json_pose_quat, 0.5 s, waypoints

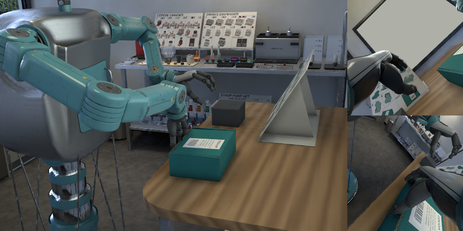R 385 58 56, 0 0 -100, -7 100 0, 90, tips 15 -6 125, 21 99 125, 4 99 125. L 426 278 162, 74 -15 -66, -63 19 -75, 60, tips 15 -9 124, 21 -84 125, 5 -84 125. Base. Camera 759 -1071 539, -31 90 -31, 95 31 -5
{"right": {"position": [0.385, 0.058, 0.056], "rotation": [0.001, -0.035, 0.999, 0.000], "gripper": 0.090, "thumb": [0.015, -0.006, 0.125], "index": [0.021, 0.099, 0.125], "middle": [0.004, 0.099, 0.125]}, "left": {"position": [0.426, 0.278, 0.162], "rotation": [0.271, -0.556, 0.720, -0.313], "gripper": 0.060, "thumb": [0.015, -0.009, 0.124], "index": [0.021, -0.084, 0.125], "middle": [0.005, -0.084, 0.125]}, "base": [0.000, 0.000, 0.000]}

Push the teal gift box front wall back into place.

{"right": {"position": [0.381, 0.040, 0.116], "rotation": [0.001, -0.019, 1.000, 0.003], "middle": [0.004, 0.100, 0.125]}}
